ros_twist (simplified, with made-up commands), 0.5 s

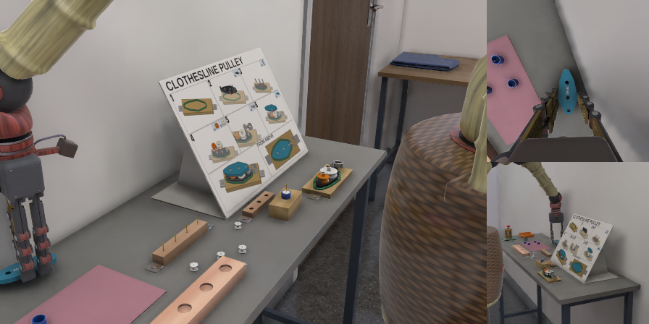R 463 604 818, 3 1 -100, 100 7 4, 41. Camera -269 751 1264, 73 -57 -39, -61 -79 0

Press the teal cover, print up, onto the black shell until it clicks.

twist: {linear: {x: -0.043, y: -0.136, z: 0.121}, angular: {x: 0.00, y: 0.00, z: 0.06}}
gripper: {position: 0.034}
